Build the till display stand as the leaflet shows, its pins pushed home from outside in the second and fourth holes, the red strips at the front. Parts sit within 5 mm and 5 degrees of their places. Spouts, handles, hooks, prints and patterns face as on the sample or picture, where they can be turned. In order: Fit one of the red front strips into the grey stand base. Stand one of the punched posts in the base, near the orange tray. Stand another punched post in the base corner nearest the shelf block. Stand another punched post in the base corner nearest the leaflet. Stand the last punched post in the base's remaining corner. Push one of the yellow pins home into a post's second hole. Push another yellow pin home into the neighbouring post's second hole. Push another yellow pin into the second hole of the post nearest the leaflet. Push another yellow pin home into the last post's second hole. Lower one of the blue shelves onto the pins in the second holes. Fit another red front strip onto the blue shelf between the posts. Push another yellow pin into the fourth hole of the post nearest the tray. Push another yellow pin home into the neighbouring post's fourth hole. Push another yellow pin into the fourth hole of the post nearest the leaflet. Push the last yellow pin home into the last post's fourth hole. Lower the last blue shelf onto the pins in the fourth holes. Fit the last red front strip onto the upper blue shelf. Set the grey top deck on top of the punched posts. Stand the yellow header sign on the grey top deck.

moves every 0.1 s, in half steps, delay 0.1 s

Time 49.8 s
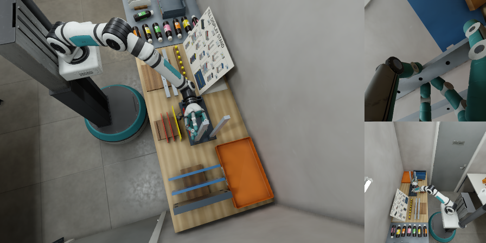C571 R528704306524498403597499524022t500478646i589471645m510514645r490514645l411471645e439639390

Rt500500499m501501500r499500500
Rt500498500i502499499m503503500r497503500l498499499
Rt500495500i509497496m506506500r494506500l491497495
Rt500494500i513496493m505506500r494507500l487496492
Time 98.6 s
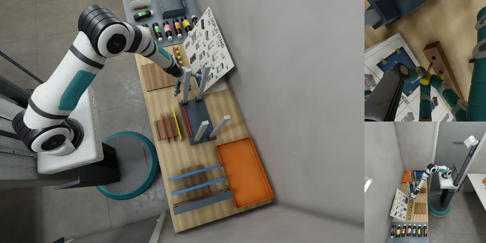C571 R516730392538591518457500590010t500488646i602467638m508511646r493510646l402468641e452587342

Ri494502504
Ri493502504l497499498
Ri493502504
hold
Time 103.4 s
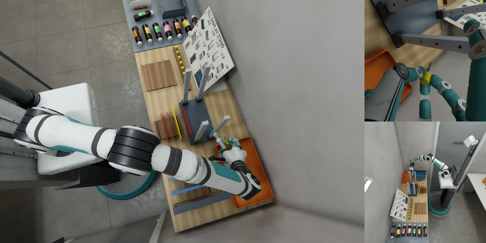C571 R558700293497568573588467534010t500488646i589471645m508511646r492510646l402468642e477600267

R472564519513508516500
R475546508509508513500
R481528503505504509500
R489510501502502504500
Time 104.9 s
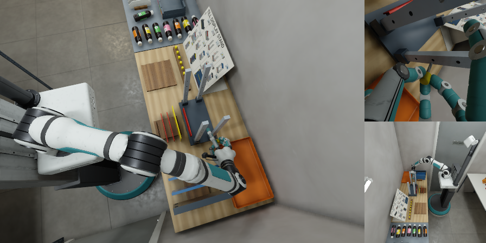C571 R553711296494562578593474527010t500488646i589471645m508511646r492510646l402468642e479608267

R497498499
hold
R496496500
R496494500
R496494500
R496496505
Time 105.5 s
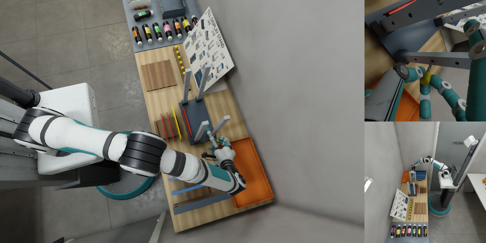C571 R552710296494562578593474527010t500488646i589471645m508511646r492510646l402468642e479607267

R496498509
R494500514
R495502512m488481485
R497504508
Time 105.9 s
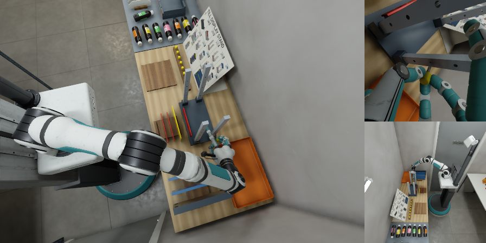C571 R552710298494562578593474527010t500488646i589471645m508511646r492510646l402468642e479606267

R498506505
R498510505
R499516507
R498518510
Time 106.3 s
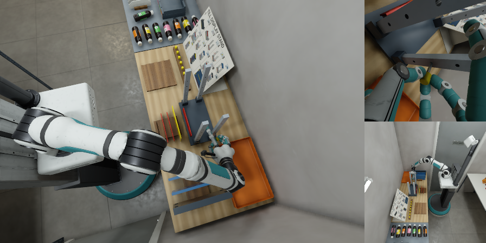C571 R552712299495562578593474527010t500488646i589471645m508511646r493510646l402468642e479607268

R498514513
R496508513
Rm489482487r514479482
R495504512497500499500
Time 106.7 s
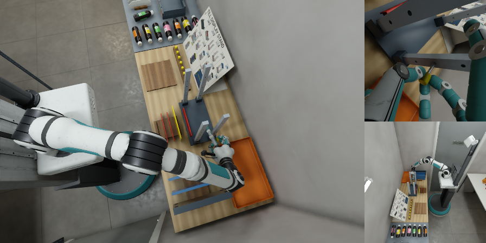C571 R552714299495561579593474527010t500488646i589471645m508511645r492510647l402468642e480609268

hold
R496504509
hold
R495504512
R494504514
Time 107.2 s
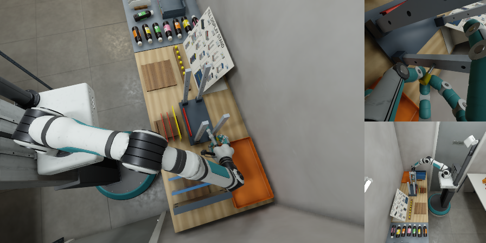C571 R552714300495562578593474527010t500488646i589471645m507511644r492510647l402468642e480609268

R492502520m490482488r515479482
R492502524496500500500
R492502527
R490502528
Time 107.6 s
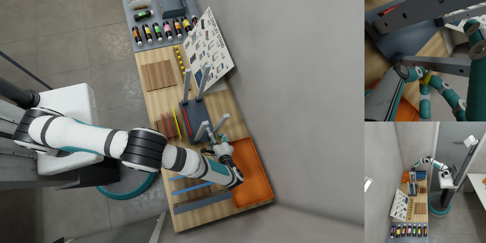C571 R552714302495563578593474527010t500488646i589471645m507511644r492510647l402468642e480607269

R490502523
R491502518497500499500
R494502514
hold
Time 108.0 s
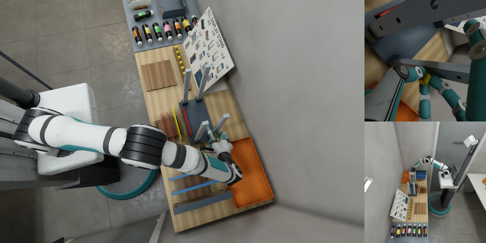C571 R551713304495564577593474527010t500488646i589471645m507511644r492510647l402468642e479605271

Rm491482489r516479481
hold
Rt500521485m493486492r513483485
Rt500509495m497494497r505493495l499500500
R495502512t500499500m499500500r499500500
R496502509m501500500
R496502502m501501500r500501500
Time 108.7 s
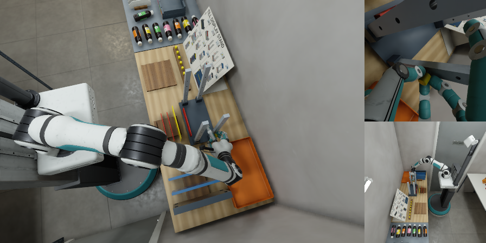C571 R551713305495564577593474527012t500486646i589471645m507511645r490510647l403469642e479605271

R497502495498500501500t500500499m502501500l501500501
R500502487497500499500t500498499i502499499m504503501r500502499l500500501
R503500476495502498500r499502499l499500500
R504500469495502498500
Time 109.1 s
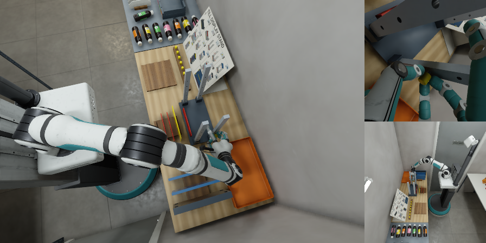C571 R551714304495564576593475527016t500484646i590471645m508513645r490512647l402468641e479605271

R502498470496502497500
R501500477496502497500i508497496r499502500l494498496
R501498488497502499500t500499501i512496493m500500501l491497493
Ri513496492r500501500l489496491
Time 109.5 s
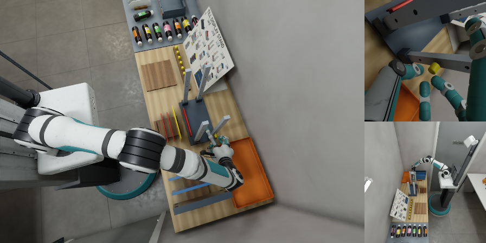C571 R552714297497567574593474527019t500483646i593470643m510515645r489514646l401468640e479605268

Ri512496491l493497494
Rt500501500i511496491m501500501r501500500l493497494
Rt500505500m499497501r503497501
Rt500505500i505499496m498496500r503497500
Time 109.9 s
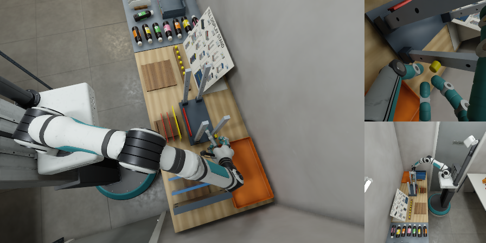C571 R552714297498567574593474526021t500482647i608465633m511515646r489515646l390464632e479605268

Rt500505500m497496500r503496500l499500499
Rt500506500m496495500r504495500
Rt500505500
Rt500506500m496495500r504495500
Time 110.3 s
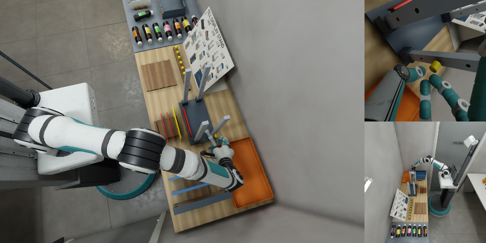C571 R552714297498567574593474526010t500489647i613463629m508511647r492511647l389464631e479605268

Rt500505499m495494500r505494501
Rm495494501r505494501
R496498502t500507496i498500501m494493495r506493494l499500499
Rt500517490i495501504m488487488r511486487l501500501
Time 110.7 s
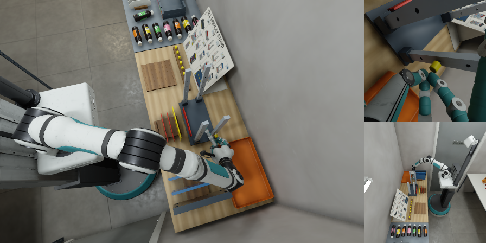C571 R552714297498567574593474526000t500494647i613464629m507506650r494506651l389464631e479605268

R496498509t500513492i494502505m490490490r509490490l508502506
R493498517t500505497i494502505m494496495r506495495l508503507
R491498523t500501499i494502505m496497497r504497497l506502505
R491498525i494502505m497497497l504501503
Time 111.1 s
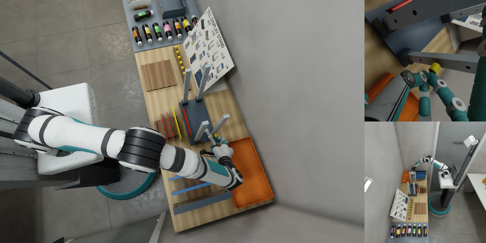C571 R552714299498568574593474526000t500496646i606465634m505506648r493506648l396466637e479604269

R489500531i494502504m498497498l499500499
R491500530l497499498
R490500523i498501501m500498499l498499498
R491502518t500502498i501500500r506497496
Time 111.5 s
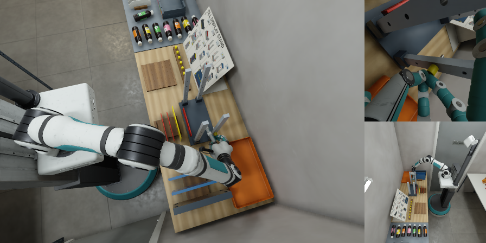C571 R551714301499568574593474526000t500495646i600467639m502506646r491506649l397466637e478602271

R495502503t500500498i504499498m503500500r504498497l499500499
R500502487t500495500i508497494m507504502r501502498l494498495
R503502480t500491501i510496491m508506502r499505499l492497493
R503500480t500492501i509497492l493498494
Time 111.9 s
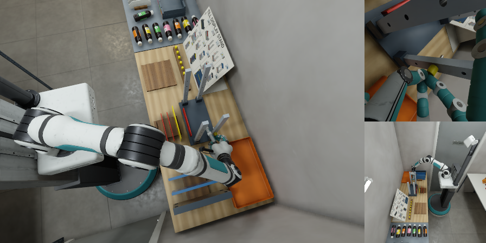C571 R551714301498567574593474526002t500492646i604466637m503507646r490505647l395466635e479603270

R500496487t500496500r501505500
Rm501501500
hold
Rt500501500m499500500r501500500
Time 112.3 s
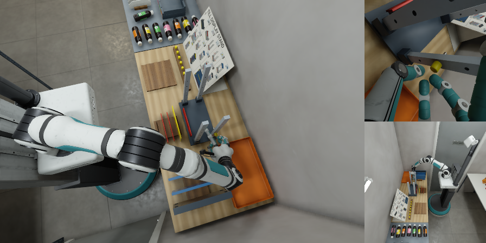C571 R552714298498567574593474526013t500485646i612463629m509512647r491511647l388464630e479604269

R500498500499500498500t500498500m501502500r499502500
R516486496494496489500t500494500m503505500r497505500
R534468487487490480500t500493500m504506500r496506500
R550444470475484466500m503504500
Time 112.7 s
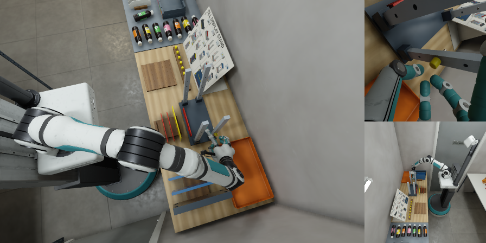C571 R554713297500569572591470529019t500482646i612463629m510514647r490514646l388464630e478604269

R556424453467480454500
R549408447459480447500
R539400453453484445500
R531390473452488446500
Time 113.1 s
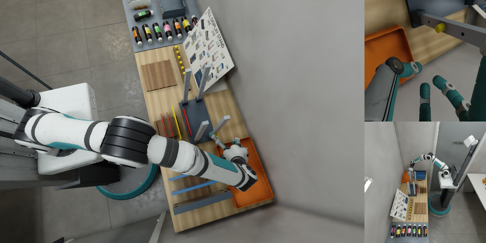C571 R568694285521584549568451554027t500479646i612463629m512517647r487517646l388464630e470584272

R528386492452490446500
R532382513453492448500
R535382524455494449500
R541384535463494454500
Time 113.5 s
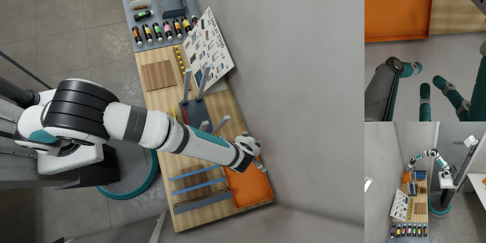C571 R575672285549584525547451573027t500479646i613463629m512517647r487517646l388464630e459568279

R543386543468492460500
R542390555476492467500
R534394566484492474500
R515400576489492483500
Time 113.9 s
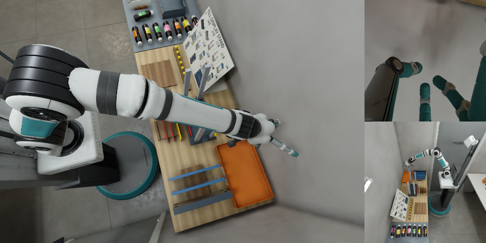C571 R585648295570571512529457586027t500479646i613463629m512517647r487517646l388464630e449559287

R491406586493492490500
R466420595495492496500
R447434597498492501500
R434450598
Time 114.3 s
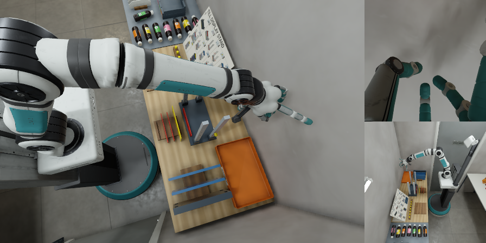C571 R581629315573567512521460589027t500479646i613463629m512517647r487517647l388464630e441554293

R425464598502498504500
R415480596504496503500
R411492594504496503500
R408500591505496502500
